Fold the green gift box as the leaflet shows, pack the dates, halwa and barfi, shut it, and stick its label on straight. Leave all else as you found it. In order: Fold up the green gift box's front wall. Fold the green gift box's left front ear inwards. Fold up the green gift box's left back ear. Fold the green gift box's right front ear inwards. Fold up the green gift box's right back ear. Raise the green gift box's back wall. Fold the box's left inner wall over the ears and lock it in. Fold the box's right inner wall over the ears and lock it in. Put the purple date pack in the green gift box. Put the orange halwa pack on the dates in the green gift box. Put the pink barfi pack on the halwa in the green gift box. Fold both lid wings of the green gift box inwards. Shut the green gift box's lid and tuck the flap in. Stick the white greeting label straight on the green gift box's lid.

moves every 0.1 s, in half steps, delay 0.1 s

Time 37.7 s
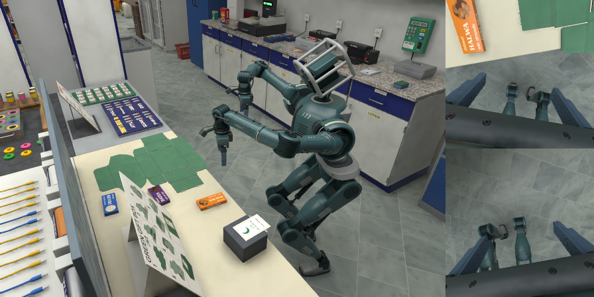C532 R522688626499600500488500599110e548646696 L494694533500600499488501599110e553649489

hold
R500496500 L500496500
R500488500e500488500 L500488500e500488500
R500476500e500474500 L500476500e500474500
R500464500e500464500 L500464500e500464500
R500456500e500460500 L500456500e500460500
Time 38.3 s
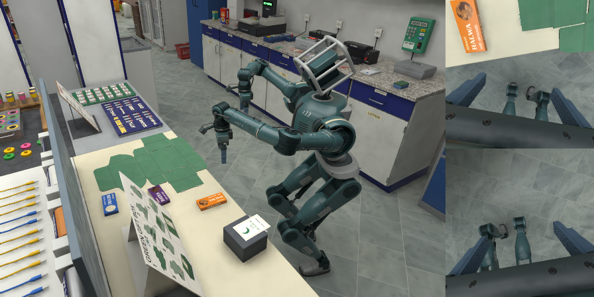C532 R522683626499600500488500599110e548641696 L494689533500600499488501599110e553644489

R500450500e500456500 L500450500e500456503
R500452500e501456499 L500452500e501456501
R500460500e500460500 L500460500e500460500
R500464500e500462500 L500464500e500462500
R500464500e500464500 L500464500e500464500
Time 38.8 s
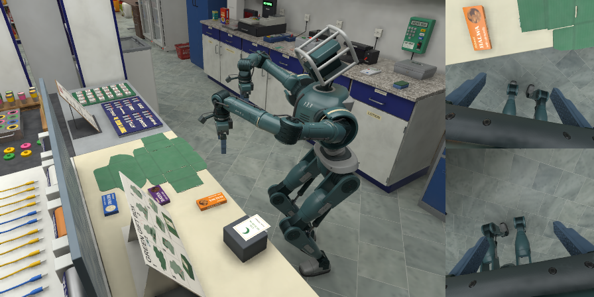C532 R522671626499600500488500599110e548630696 L493676533500600499488501599110e553633490

R500464500e500464500 L500464500e500464500
R500462500e500462500 L500462500e500462500
R500464500e500462500 L500464500e500462500
R500462500e500462500 L500462500e500462500
R500462500e500462500 L500462500e500462500
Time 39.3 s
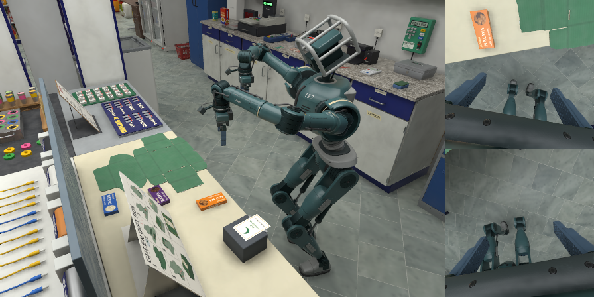C532 R522660626499600500488500599110e548620696 L493666533500600499488501599110e553622490

R500462500e500464500 L500462500e500462500
R500466500e500464500 L500464500e500464500
R500466500e500464500 L500464500e499466499
R500462500e500462500 L500464500e499462499
R500462500e500462500 L500464500e501460499
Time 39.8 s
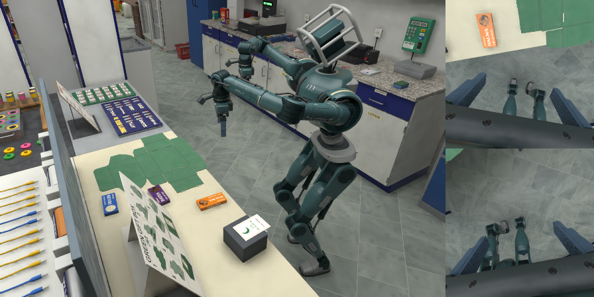C532 R522650626499600500488500599110e548609696 L493656533500600499488501599110e553612490

R500470500e499464501 L500470500e500464497
R500482500e499474501 L500480500e500474497
hold
R500498500
hold
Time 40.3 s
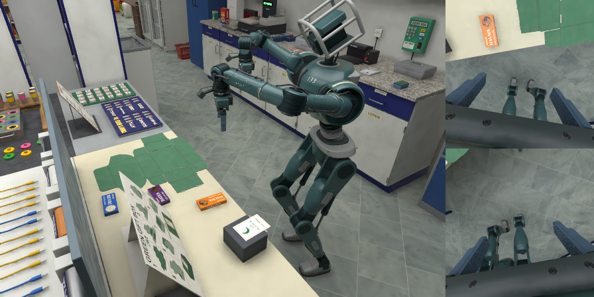C532 R522646626500600500488500599110e548604696 L494652533500600499488501599110e553607489

hold
hold
hold
B502498502
B506494505
B510489508
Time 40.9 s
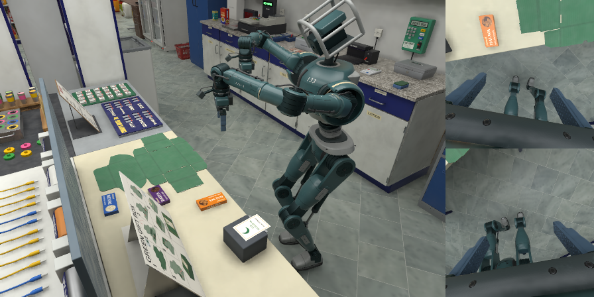C532 R522645626499600500487500599110e546604696 L493651532500600499487501599110e553607490

B514485511
B517482514
B520479516
B524475519
B527472522
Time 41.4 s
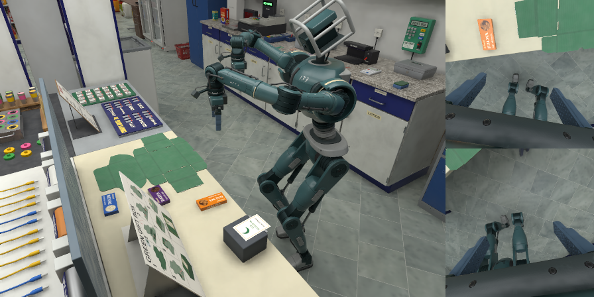C532 R510645629499600500482500598110e528604701 L486651534500600499482501598110e547607495

B529470524
B531468525
B533467526
B534465527
B535464528
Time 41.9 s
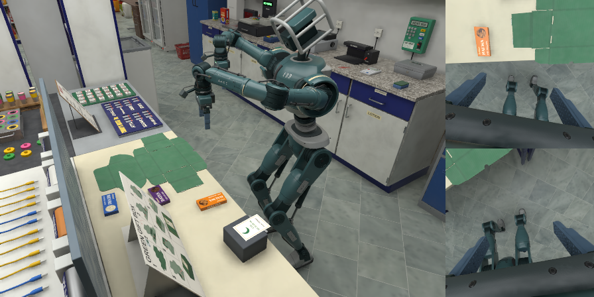C532 R487645633499600500473500596110e498604707 L472651537500600499473501596110e537606504

B536463529
B536464529
B535464529
B534465528
B533466526
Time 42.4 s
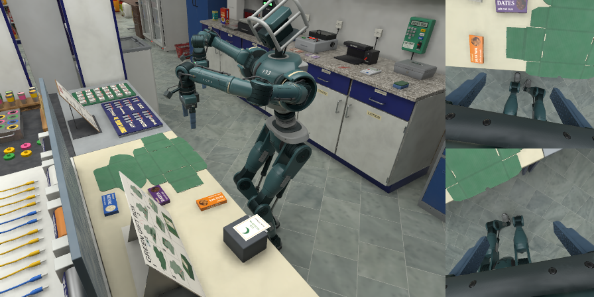C532 R460645635500600500462500593110e463604710 L457651538500600499462501593110e524607512

B532468525
B530469524
B527472522
B524475520
B521478517
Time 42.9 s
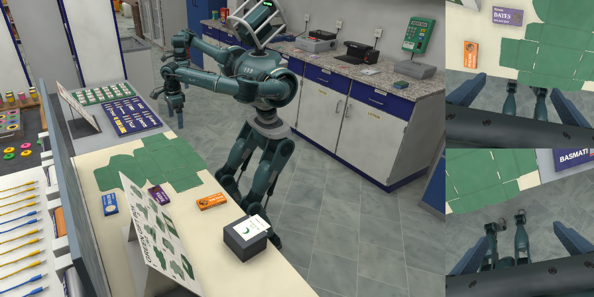C532 R438645635500600499454500589110e435604709 L443651537500600499454501589110e514606518

B518481514
B514485512
B511489509
B507493506
hold
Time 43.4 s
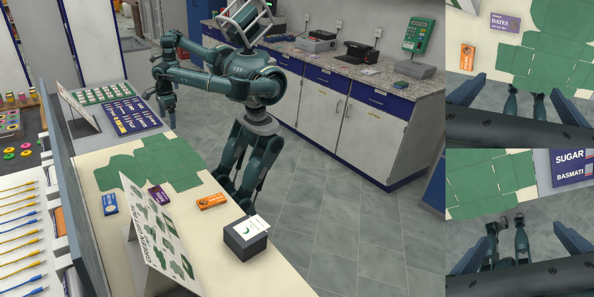C532 R426645634500600499450500587110e422604708 L436651537500600499450501587110e508606520

hold
hold
hold
hold
hold
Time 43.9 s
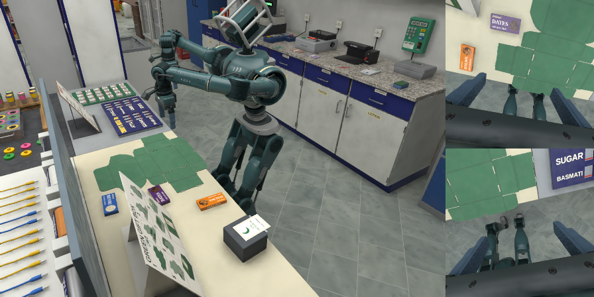C532 R426645634500600499450500586110e422604708 L436651536500600499450501586110e508606520

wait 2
L499504501
L496510501501500501500
L492516503
L489522506503500503500
L486532509504500504500
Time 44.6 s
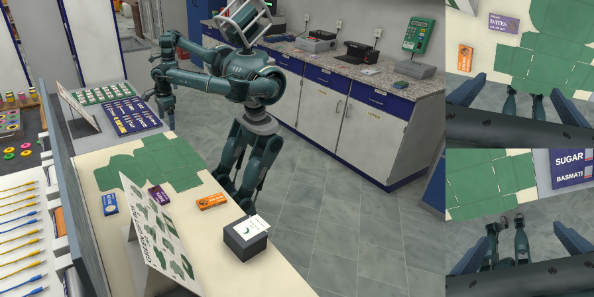C532 R426645634500600499450500586110e422604708 L435654537500600500450500586110e508608520

L482540510504498504500e492528497
L479546510503498506500e489536497
L476554513503500508500e490540496
L475562511503500511500e494542494
L472570509500500514500e497544494
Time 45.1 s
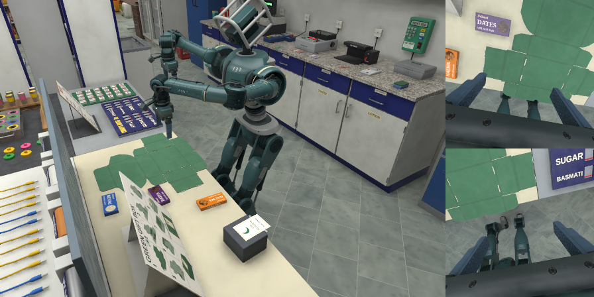C532 R426645634500600499450500586110e422604708 L430666540494600504450494586110e505618519

L469572503496500518500e501548493
L469564497489502523500e506548492
L472550492485506527500e510540490
L473534487480510528500e517532486
Re500500500 L473522485477512531500e520524489
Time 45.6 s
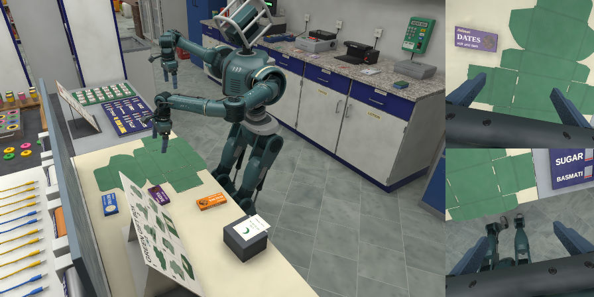C532 R426645634500600499450500586110e422604708 L422683540473596496454491588110e507630517

Re500498500 L472508486475514534500e521518487
L473494490473518535500
L475482494472520537500
L473472501472524540500
L473460510470528541500
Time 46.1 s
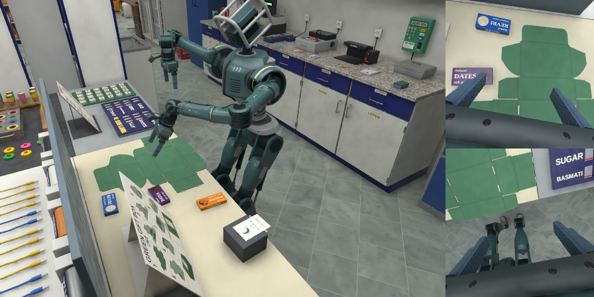C532 R426645634500600499450500586110e422604708 L414682538441579482471501596110e513633513

L473448521469532542500
L475440534468536544500e520502491
L476434547466540543500e516496493
L480428565463546543500e510494496
L487430583460552543500e510500496
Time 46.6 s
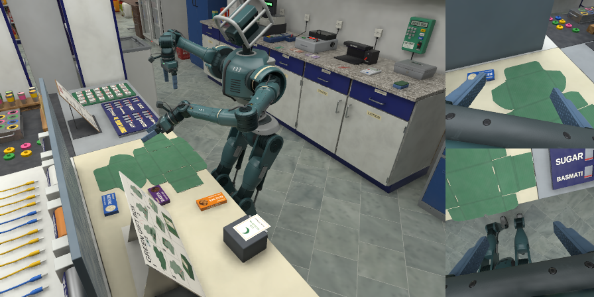C532 R426645634500600499450500586110e422604708 L407667548410543490501525597110e518633511

L497436602459558541500e506498497
L512448622458564540500e500502500
L529464639453570538500e496502501
L550482651449574537500e489506506
L571502653446576534500e489510506
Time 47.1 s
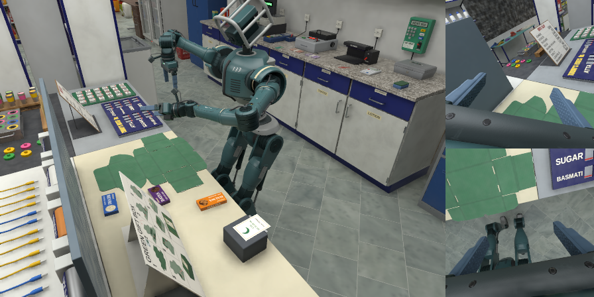C532 R426645634500600499450500586110e422604708 L411653580408512537535567566110e517633511

L591526647445578533500e489516506
L608546636444580531500
L619564616442580530500
L626576592441578528500e487516507
L626590566441574528500e489516506
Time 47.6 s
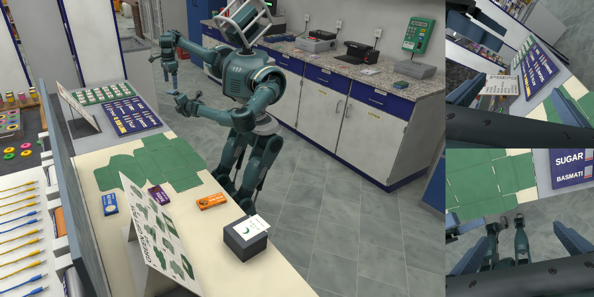C532 R426645634500600499450500586110e422604708 L440664616451524584532594492110e513637513

L617598538441570528500e487514507
L606598515441568528500e486514509
L592598493441562528500e487516510
L575594473441558528500e489516509
L556586457442554527500e486514511
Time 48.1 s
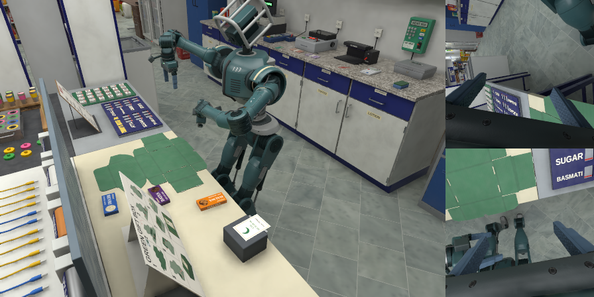C532 R426645634500600499450500586110e422604708 L469690621493564577482575436110e510641516

L541576448442548527500e487512510
L525564441445544527500e489510509
L513554439448540527500e489510509
L500542438449534526500e489510509
L490530439452528526500e489508509
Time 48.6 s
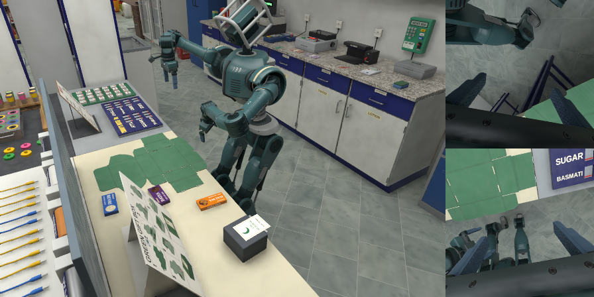C532 R426645634500600499450500586110e422604708 L477708606496593536437526427110e508644518

L483518441455524526500e490506507
L480508446458522526500e492510509
L477502452462518524500e493510507
L476496456466514520500e493508507
L477492460469510520500e494508506
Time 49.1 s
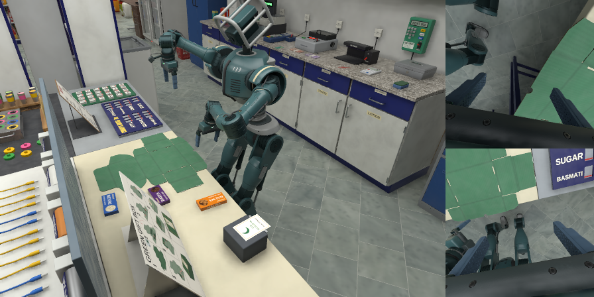C532 R426645634500600499450500586110e422604708 L472711591477597500422482440110e506646520

L479488468473508518500e494508506
L482486473476506516500e493504504
L484486476479506513500e494504506
L489486480483504511500e497506506
L490488484487502510500e497502503
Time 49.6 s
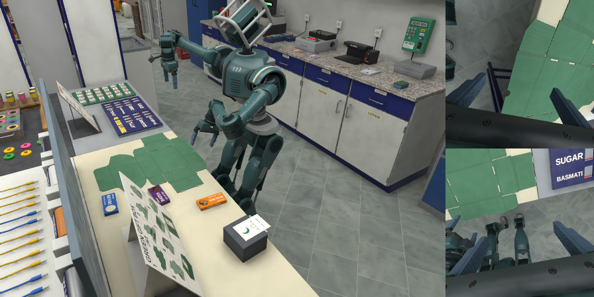C532 R426645634500600499450500586110e422604708 L466708583462590481423457453110e504648521

L491490489490502507500e497502503
L493494493493502504500e499504501
L497498497497500503500
hold
hold
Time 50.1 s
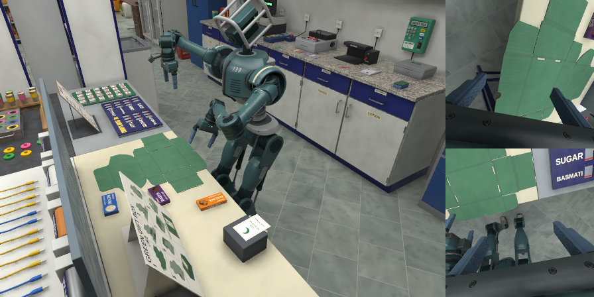C532 R426645634500600499450500586110e422604708 L465706580457587475425450457110e504649521

R487540473 L508534506500500500460
R474580446500500500496 L517568508500500500460
R469596435 L520580508500500500460
R470594436e477528441 L518574510499500501460
R472594438e480528438 L511546506499500501460
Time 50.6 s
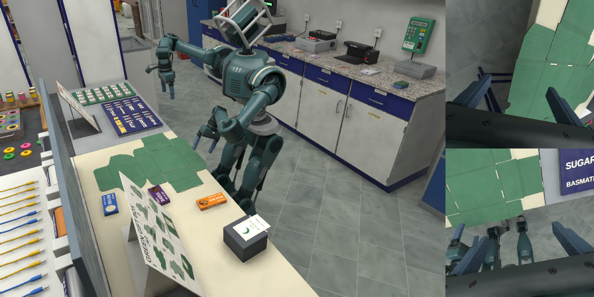C532 R421662622500600500450500586106e417610696 L468720582457587475425450457085e505658524

R470592436500500500497 L504514501500500500460
R469594435 L500500500501500499460
R469594435 L500500500501500499460
R469594438 L500500500500500500460
R472594441499500501497 L500500500500500500460
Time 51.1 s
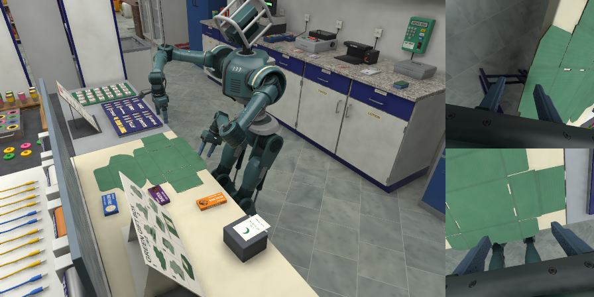C532 R413687605501600500450500586103e413621678 L469723583457587475425450457040e506659524

R476590451 L500500500500500500464
R483586463
R490580482e504534467
R497572494e504530482
R499542499 L500498500
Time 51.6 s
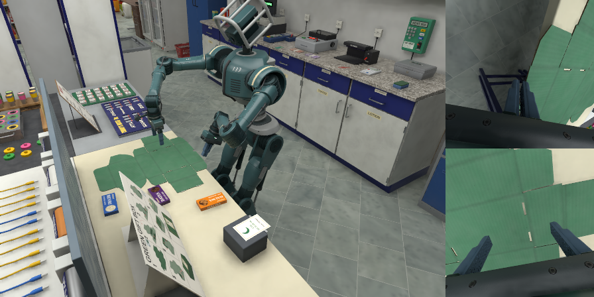C532 R408711595500600500450500586100e414633666 L469724583457587475425450457000e506659524

hold
hold
hold
hold
hold
R500536500 L496516501
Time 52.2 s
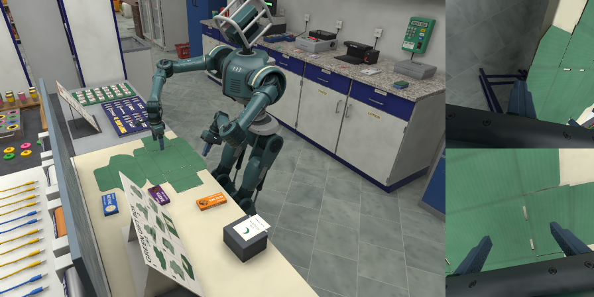C532 R408714595500600500450500587100e415634666 L469723583457587475425450457000e506659524

R497566500500502500500 L490530501500502500500
R497560500 L490536501
R500536500 L492534500
R501526501 L487520496
R501536501 L480504489
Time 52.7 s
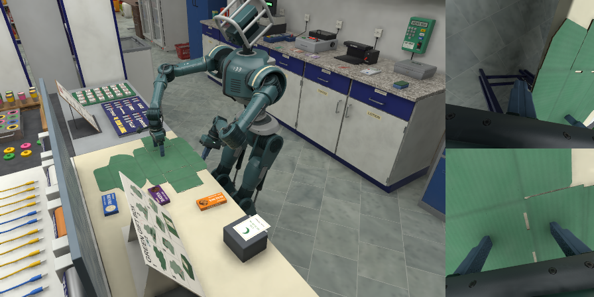C532 R408724595500600499451501587100e416640664 L467731583456586475425450458000e506662526

L482484490
L490468496501500499500
L489456494503500497500
L483450492503500497500
R501538501 L476448487501500496500
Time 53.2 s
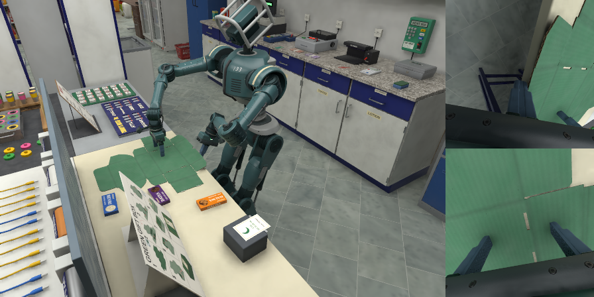C532 R408724595500600499451501587100e416640664 L464722581458588476424452457000e505657524

L467450485504500493500e493456487
L460452480508500486500
L453458476513500479500
L448468473517502475500
L443478472518502473500
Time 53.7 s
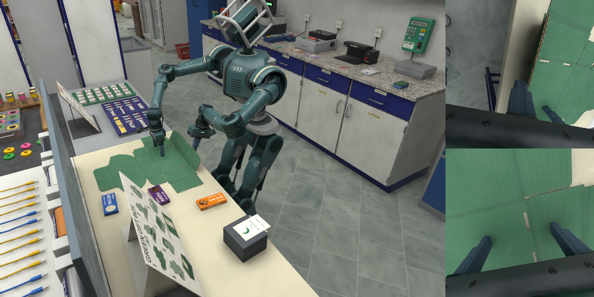C532 R408724595500600499451501587100e416640664 L455711576473595484417468454000e505645520

L443490472517500472500
L443500472517500472500
L443512472517500475500
L448524473516500479500
L455532477510500487500
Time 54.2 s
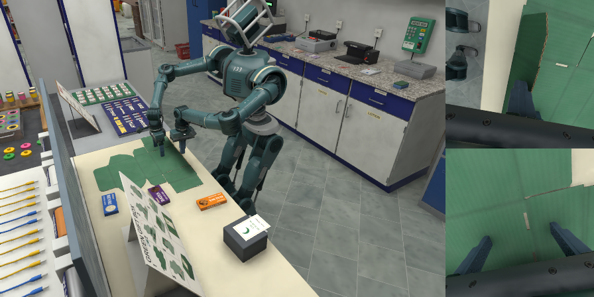C532 R408724595500600499451501587100e416640664 L442713569498600499413498451000e500645523

L465536482
L477526489
R503538503 L487514496
L506494506497500506500
L525474517493500510500
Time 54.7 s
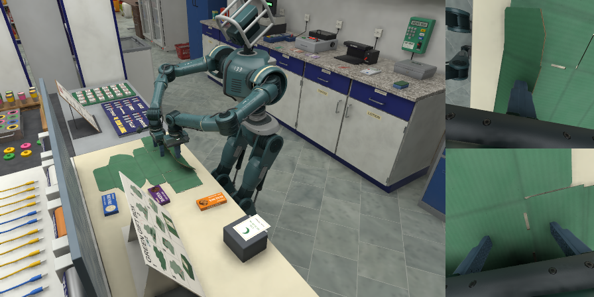C532 R407724595500600499451501587100e416640664 L440715567499600499413499451000e499646525

L542472525489500520500
L551480528485508527500
L555496521493544510500
L552508510500582486500
L548516500503598475500e516482487
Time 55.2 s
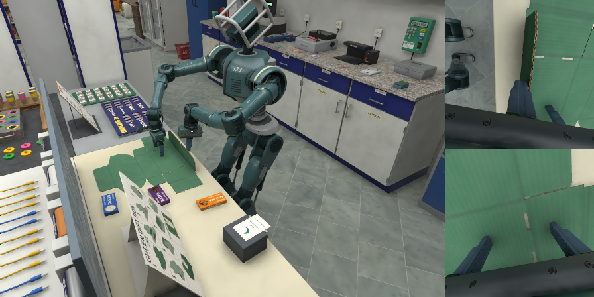C532 R407724595500600499451501587100e416640664 L454710574488599495402488482000e506642519

L545520494504602476500e513486490
L538528479506604492500e535496479
L530538467509604508500e561506467
L527544459511602517500e573506466
L523546458513596516500e569502470
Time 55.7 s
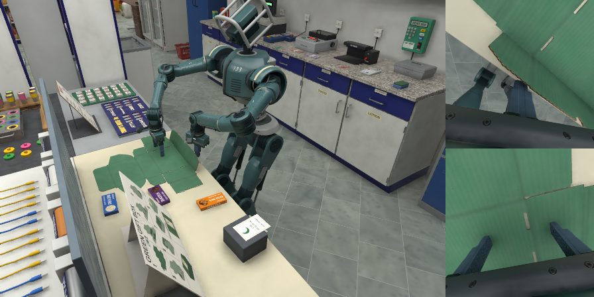C532 R407724595500600499451501587100e416640664 L465718568493599508430489570000e518641512

L508530452507562510500e549500482
L493510448
L480502449
L469502455
L459502462501500499500
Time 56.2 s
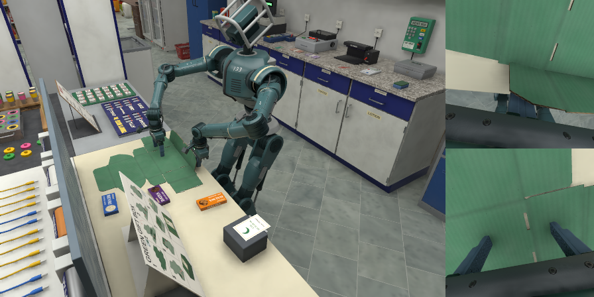C532 R407724595500600499451501587100e416640664 L463722555491599514452484586000e525640509

L449500469
L442502482500500500500
L439502493
L441502509501500496500
L442502521506500492500
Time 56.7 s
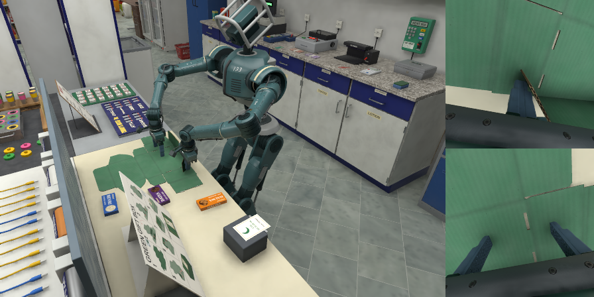C532 R407724595500600499451501587100e416640664 L449722552493599515452484586000e515642513

L452502534507502490500
L460502543507502490500
L473504550506502489500
L483504554506502489500
L497504551504502493500
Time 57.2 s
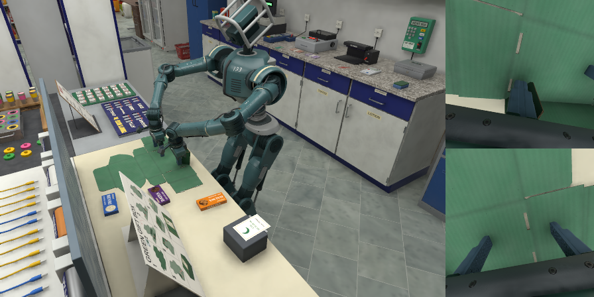C532 R407724595500600499451501587100e416640664 L440722564503598520452484586000e502644522

L507504547e489498509
L506504528501500499500e493494504
L497502506500500500500
L472500477492498506500
L443494452482498510500
